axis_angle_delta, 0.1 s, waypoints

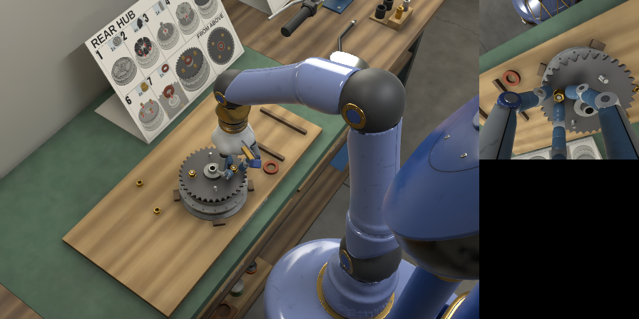R 422 -42 112, 0 -1 -100, 77 64 0, 21, tips 0 -18 147, 16 9 146, -16 9 147. Camera -63 538 1157, 37 -46 -80, -77 -63 0

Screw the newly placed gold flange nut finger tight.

position: 0.0 0.0 -0.3; rotation: 0.01 0.01 1.00 32.5; gripper: 2.2; thumb: 0.0 -0.2 0.0; index: 0.1 0.1 0.0; middle: 0.0 0.0 -0.1
